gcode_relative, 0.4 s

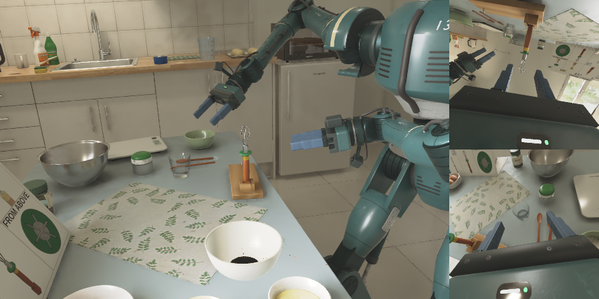R 377 -478 160, 83 -1 -56, -1 -100 1, 88. L 308 -165 146, 70 -69 -20, 70 71 1, 45. Base. Camera 918 473 450, -50 -79 -34, -83 55 -5

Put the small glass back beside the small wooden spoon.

T1 G91 G1 X-2.8 Y-0.7 Z2.0
T2 G91 G1 X-0.2 Y0.6 Z0.1
